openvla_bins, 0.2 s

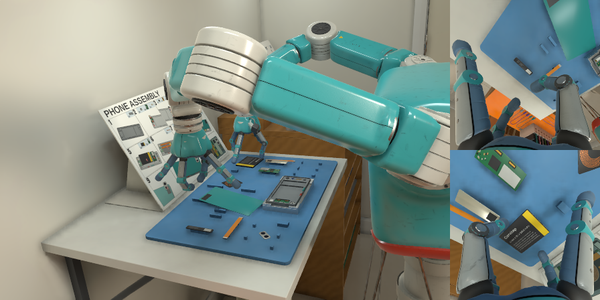R 75 11 1263, 9 94 33, -85 -10 51, 72, tips 0 -43 123, 93 0 111, 0 42 123, -94 0 111. L -62 77 863, 9 94 33, 42 -34 84, 26, tips 0 20 111, 94 0 110, 0 -20 111, -96 0 109. Base. Camera 480, -9 -94 -33

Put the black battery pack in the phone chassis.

127 132 129 128 128 128 147 128 128 128 128 128 128 128 128 128 128 128 128 128 128 128 128 128 128 53 128 128 128 128 128 128 128 128 128 128 128 128 128 128 128
